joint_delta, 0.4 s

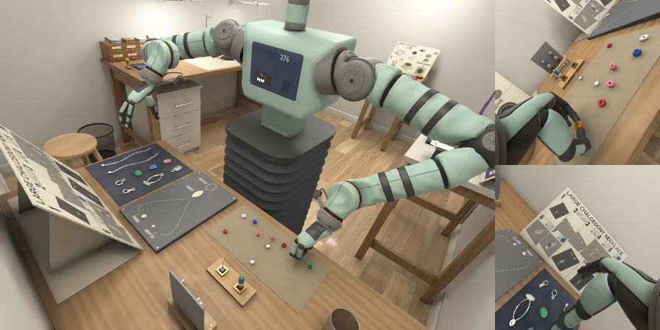R joints 43 66 -37 136 79 -107 102, 413 -216 219, 0 0 -100, 100 0 0, 81, tips 13 -10 103, 18 89 104, 3 90 105. L joints 7 86 -58 129 10 -46 96, 288 332 13, 0 0 -100, -99 16 0, 4, tips 14 -26 90, 15 -49 91, 5 -36 59. Torso joints 303. Base. Camera 727 472 582, -63 -52 -57, -69 72 10

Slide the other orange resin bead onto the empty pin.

R503501501500504499501500t500500500 L642460496517707375464496t501497499i501504498m500500496 T499
